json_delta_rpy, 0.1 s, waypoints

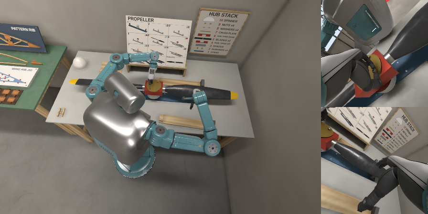R 451 -289 293, 0 0 -100, 97 26 0, 96, tips 15 -22 118, 21 115 118, 4 117 120. L 485 100 168, 1 0 -100, 88 47 0, 7, tips 18 -30 106, 18 -60 108, 6 -45 63. Base. Camera -155 -367 1199, 42 23 -88, 55 -84 4

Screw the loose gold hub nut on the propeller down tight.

{"right": {"position": {"x": -0.1, "y": 0.8, "z": 0.1}, "rotation": {"roll": -0.1, "pitch": -0.4, "yaw": 0.0}, "thumb": {"thumb_x": 0.0, "thumb_y": -0.2, "thumb_z": -0.1}}, "left": {"position": {"x": 1.7, "y": 1.1, "z": 0.0}, "rotation": {"roll": 0.3, "pitch": -0.2, "yaw": 46.1}, "grip": 0.10, "thumb": {"thumb_x": 0.0, "thumb_y": -0.7, "thumb_z": 0.0}, "index": {"index_x": -1.1, "index_y": -4.0, "index_z": 0.8}, "middle": {"middle_x": 0.0, "middle_y": 0.2, "middle_z": 0.4}}, "base": {"forward": -0.1, "left": 0.0, "turn_left": 0.0}}
